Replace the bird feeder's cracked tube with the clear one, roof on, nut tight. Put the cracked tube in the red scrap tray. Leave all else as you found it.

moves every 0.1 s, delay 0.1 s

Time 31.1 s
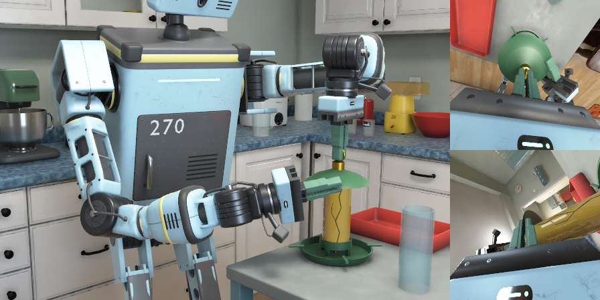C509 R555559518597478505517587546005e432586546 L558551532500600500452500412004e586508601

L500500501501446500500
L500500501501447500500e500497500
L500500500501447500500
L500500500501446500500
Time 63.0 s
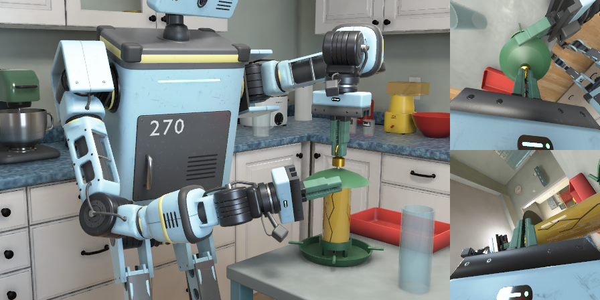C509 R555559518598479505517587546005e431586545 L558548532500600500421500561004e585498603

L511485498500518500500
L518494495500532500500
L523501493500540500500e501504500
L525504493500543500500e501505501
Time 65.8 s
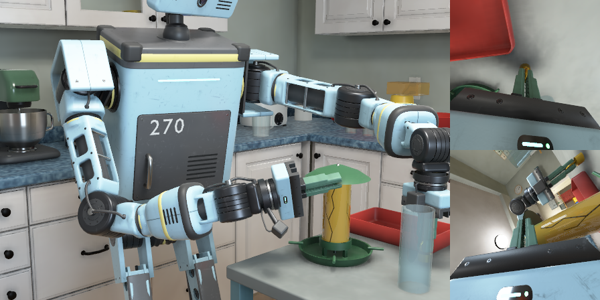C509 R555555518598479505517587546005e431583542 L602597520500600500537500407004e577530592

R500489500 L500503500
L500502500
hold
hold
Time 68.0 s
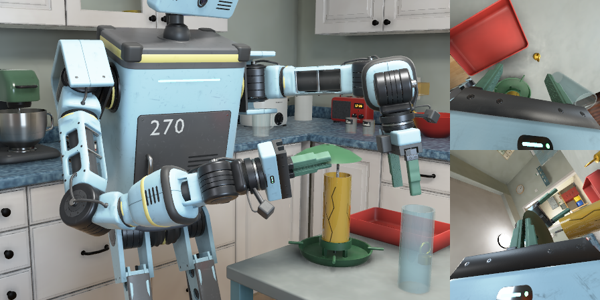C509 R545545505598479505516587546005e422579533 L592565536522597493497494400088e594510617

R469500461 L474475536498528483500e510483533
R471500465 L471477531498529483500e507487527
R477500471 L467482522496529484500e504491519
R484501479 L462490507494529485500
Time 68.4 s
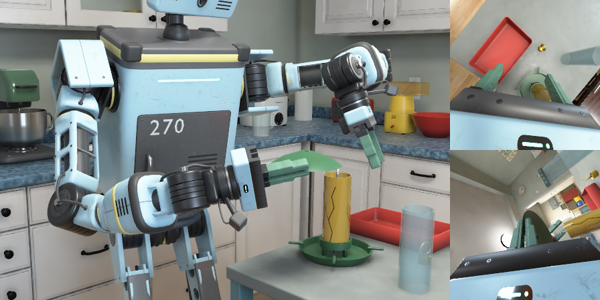C509 R532545489598479506516587546005e417577530 L579555550540588476454496411088e598504629

R490500487 L457497493492529487500
L454504482490528489500
L457507478490524490500
L467506482493518493500
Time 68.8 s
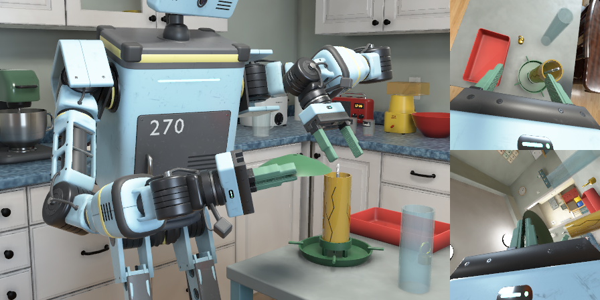C509 R528545484598479505517587546005e417577529 L560554546540575448421499438088e596505622

R500499500 L479503488495512496500
L491502494497506498500
L497501498
hold
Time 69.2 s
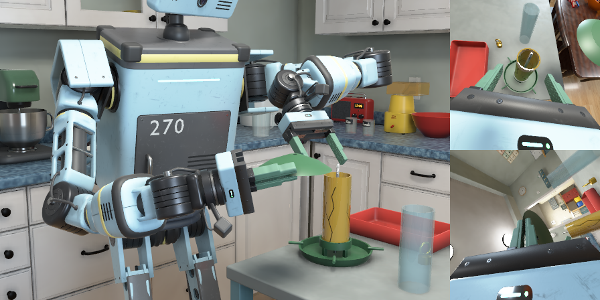C509 R528545484598479505517587546005e417577529 L553556542535569437413500451088e595507619

hold
L502512493
L504524486e498510491
L508530479
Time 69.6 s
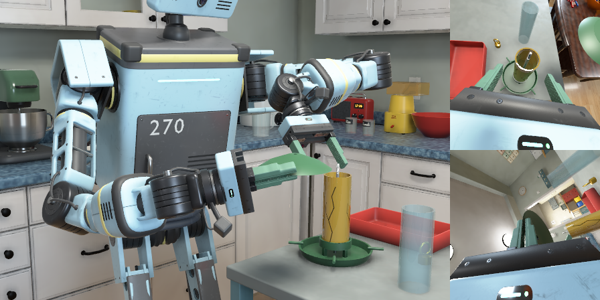C509 R528545484598479505517587546005e416577529 L553561539535570437413500451088e594509617

L511529475
L511525479
L508518485
L505509492
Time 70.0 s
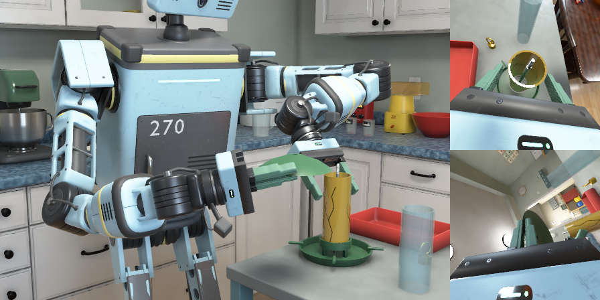C509 R528545484598479505517587546005e416577529 L558572530535570437413500451088e593515613

hold
hold
L500499500500500500460
L500500500500500500460
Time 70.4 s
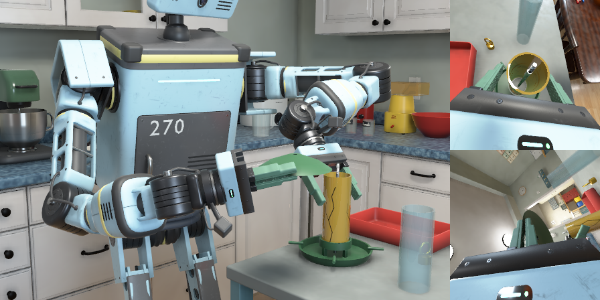C509 R528545484598479505517587546005e416577529 L558572529535570437413500451081e593515613

L500500500500500500460
L500500500500500500460
L500500500500500500490
L500500500500500500490
L500500500500500500490
hold
R500500500
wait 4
L499490500
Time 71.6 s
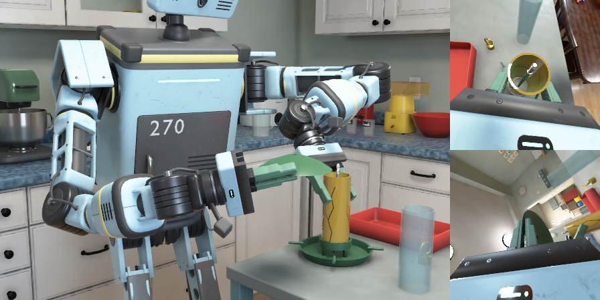C509 R528545484598479505517587546005e416577529 L558572529535570437413500451057e593515613

L499481500
L500475501
L500471501
L500460500
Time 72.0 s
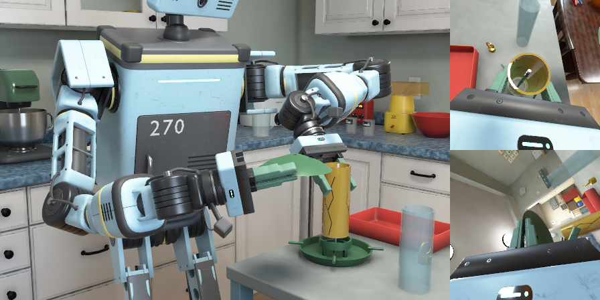C509 R528545484598479505517587546005e417577529 L558564529535569437413500451057e593510614

L500450500e498471506
L500443500e497468507
L500439500e496468508
L500440501
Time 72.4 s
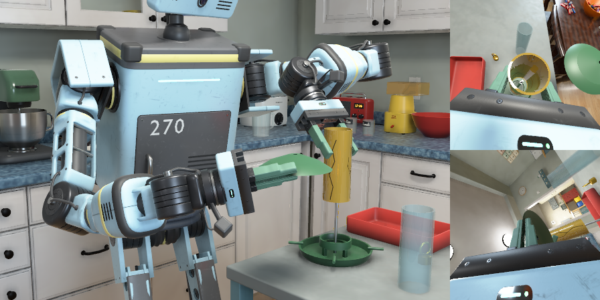C509 R528545484598479505517587546005e417577529 L558542529535569437413500451057e592497617

L504443504500500501500
L520466518501498501500
L536491531502495502500
L536509532504485506500
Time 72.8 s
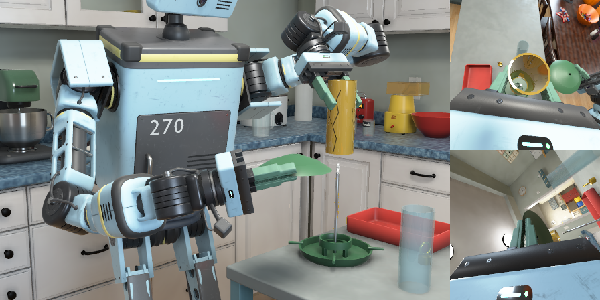C509 R528545484598478505517587546005e417577529 L564523535536570439414500449057e594492628

L527517527507476509500
L517520519509471510500e497497492
L511520514509470511500e495496486
L509519512508469512500e495499484
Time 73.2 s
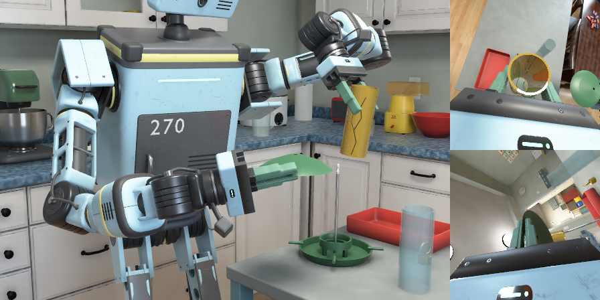C509 R528546484598479505517587546005e417577529 L575530546543581461437496422057e595493628

L508518512507470513500
L507519512506470513500
L505519511504470513500
L505517510502471514500
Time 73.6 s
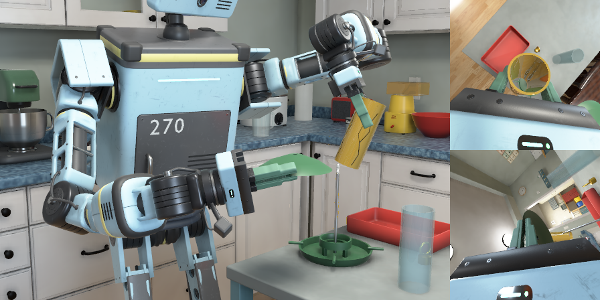C509 R528545484598479505517587546005e417577529 L578538551537592488480495402057e594495623

L505517510501471514500
L505517509499471514500e505509508
L505517508497471514500e506509512
L505516507495470513500
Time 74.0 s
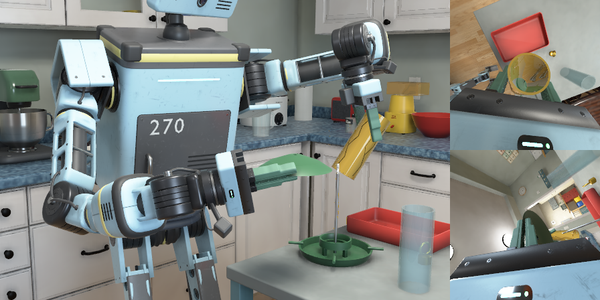C509 R528545484598479505517587546005e417577529 L580546555519598500525495403057e596500626

L505516507494470513500
L506516506493471512500
L507516505492471511500
L506516505490471510500
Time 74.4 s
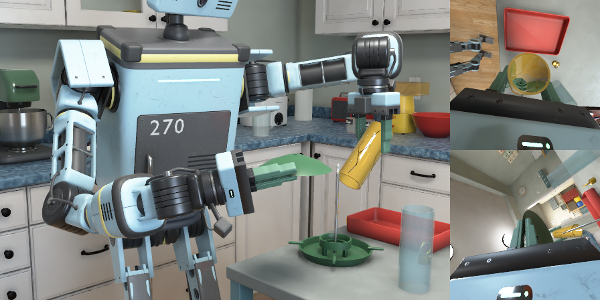C509 R528545484598479505517587546005e417577529 L582553558501600495566495425057e599506635

L507516504489470509500e505510532
L508515504488470508500
L509515504487470506500
L510516504486471504500
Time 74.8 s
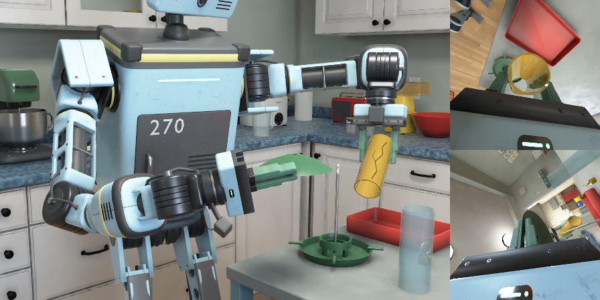C509 R528545484598479505517587546005e417577529 L585560560495597476593496463057e601511649

L511515504486471503500
L512514504486470501500
L512515505486470500500
L512515505486471498500
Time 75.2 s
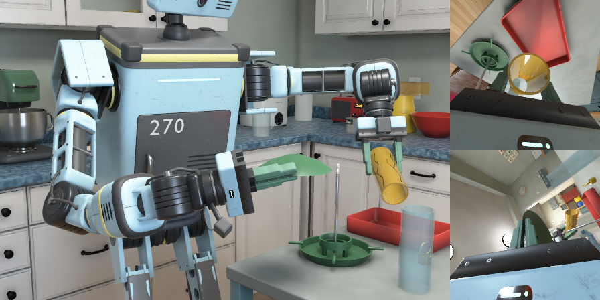C509 R528545484598479505517587546005e417577529 L590567562508590456600495508057e600516661

L513514505486470497500
L513514506486470496500
L513513507486472496500
L510510505489478496500e501504497
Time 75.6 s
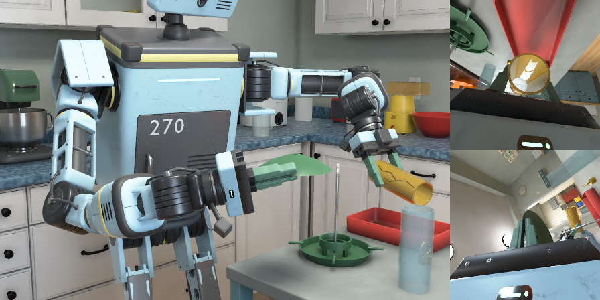C509 R528545484598479505517587546005e417577529 L595573564534578448586497551057e599520665

L507507504492484497500
L503503502496491499500
L501501501499497500500
hold
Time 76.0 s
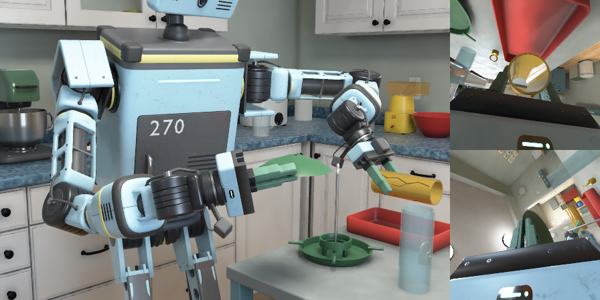C509 R528545484598479505517587546005e417577529 L598576566547572448574500567057e600521663

L500500500
L499501500
L498511500
L496523501
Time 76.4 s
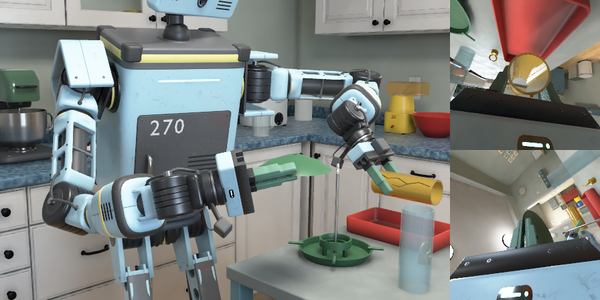C509 R528545484598479505517587546005e417577529 L598578566547572449574500567057e600521663

L497532501
L498536501
L498532501
L498525501
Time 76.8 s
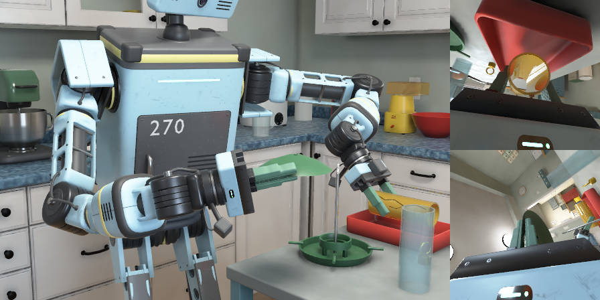C509 R528545484598479505517587546005e417577529 L597592566547572449574500567057e600526659

L499518500
L500513500
L500508500
L500504500500500500511
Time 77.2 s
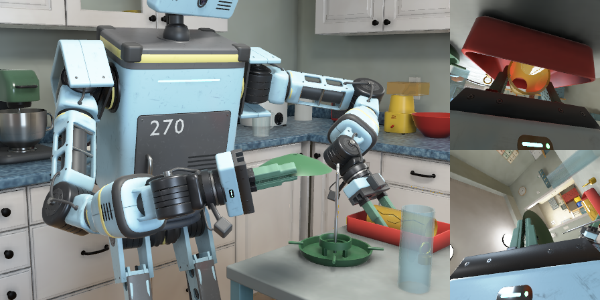C509 R528545484598479505517587546005e417577529 L597598566547572448574500567057e600529658

L500503500500500500500
hold
L500500500
hold
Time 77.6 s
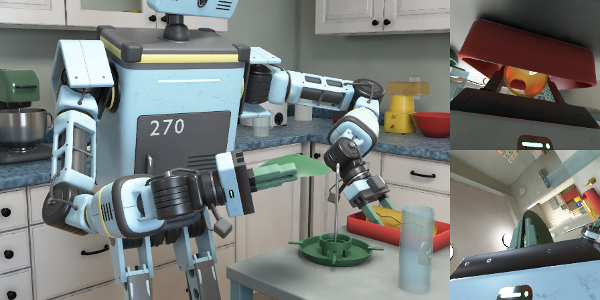C509 R528545484598479505517587546005e417577529 L597599566547572449574500567068e600529658

hold
hold
hold
hold
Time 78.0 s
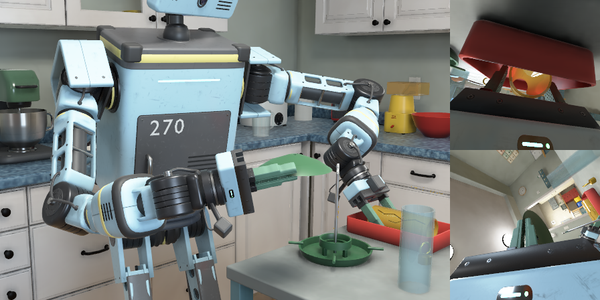C509 R528545484598479505517587546005e417577529 L596599566547572448574500567068e600529658

hold
hold
L500486500e501491503
L500471500
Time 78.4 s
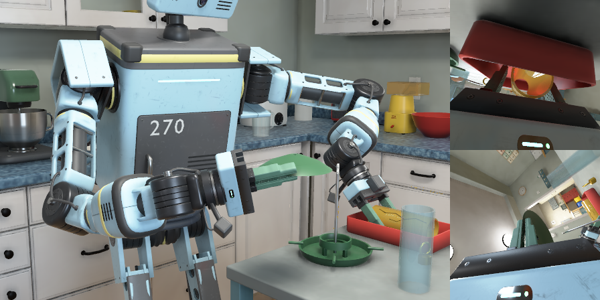C509 R528545484598479505517587546005e417577529 L596597566547572448574500567068e600528658

L500457500
L499451499502503500520
L497457492506513501500
L494471485510523503500
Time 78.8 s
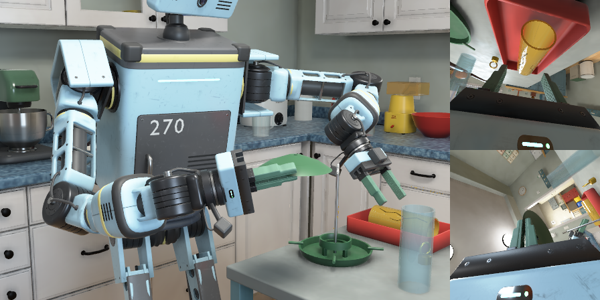C509 R528545484598478505517587546005e417577529 L596578565542574447580498561087e600521663

L492484482512528504500
L491492482513530504500
L490496482514531503500e503490480
L490498483514531502500e502490472
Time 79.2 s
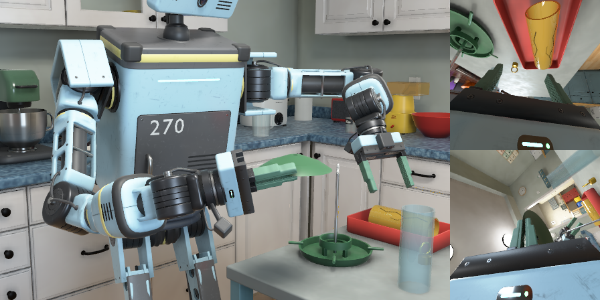C509 R528545484598479505517587546005e417577529 L592573557515586451598495520088e601517657

L491498483514531501500e501492468
L492497484513531500500e500493465
L492499485513531498500
L493498485513531496500
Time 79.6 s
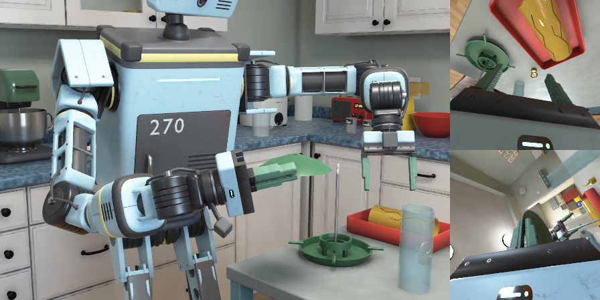C509 R528546484598479505516587546005e417577529 L589573550495594468596496473088e601514643

L494496485512531494500
L495497485511530493500
L496498485510530491500
L497497484510531490500e487491462
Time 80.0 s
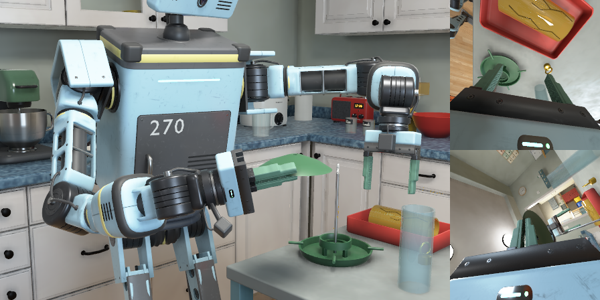C509 R528545484598479505517587546005e417577529 L588571543495599487573495432088e598512625

L498497484509531489500e486490465
L498497483507530488500e486491469
L499498482505530488500
L499496482503530487500
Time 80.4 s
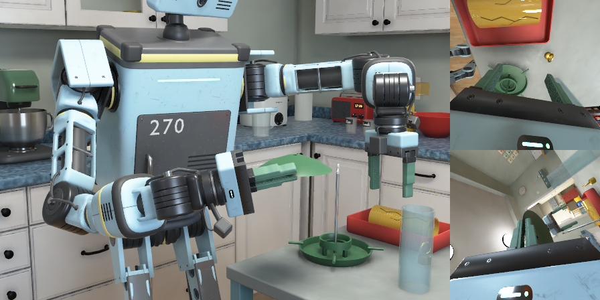C509 R528546484598479505517587546005e417577529 L587570535509600499534496406088e592508611

L499496481502530486500
L499496480501530486500
L499495479499530486500e493493490
L499495479497530487500e495492494
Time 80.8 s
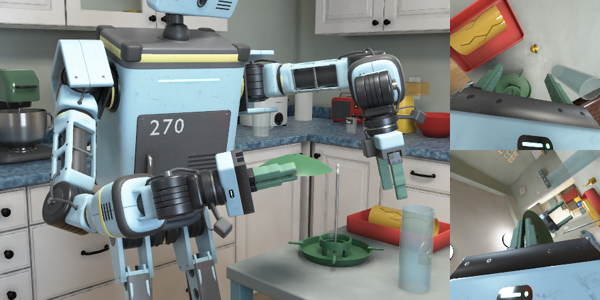C509 R528545484598479505517587546005e417577529 L587568527528596492487495401088e588506605

L499495478496530487500
L498495477494531487500
L497496477493531488500
L496495477492530490500
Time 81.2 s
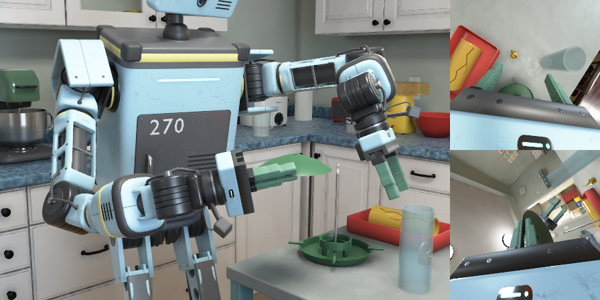C509 R528545484598479505517587546005e417577529 L586566517537588470443496418088e587505605

L496494477490530491500
L495494477489530491500e507502511
L494495477489529491500
L494495478489528492500
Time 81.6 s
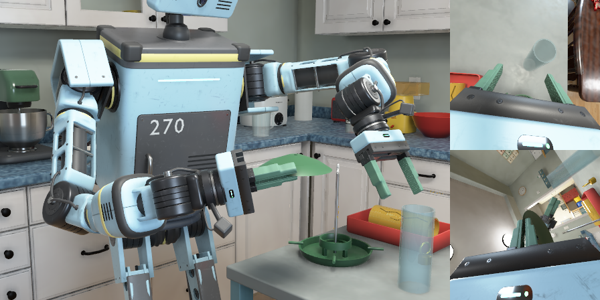C509 R528545484598479505517587546005e417577529 L584563506528577442412497452088e590506609

L495496483491523494500
L497497489494516496500
L499498494497508498500
L500499498498503500500
